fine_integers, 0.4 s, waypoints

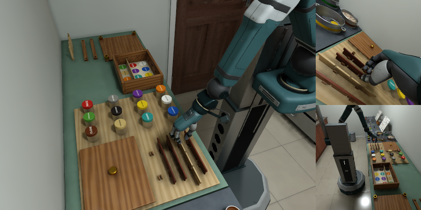R 76 -468 120, 0 0 -100, 0 -100 0, 15, tips 15 32 124, 24 62 125, 7 62 125. Base. Camera 508 -714 767, -68 23 -70, 31 95 1
7583,-46802,11988,31396,5,-37,1519,1536,3189,12439,2416,6204,12515,682,6212,12499,0,0,0

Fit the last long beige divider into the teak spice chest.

7480,-46804,12000,31396,13,6,1566,1532,3197,12438,2415,6233,12509,682,6216,12496,2093,3,39
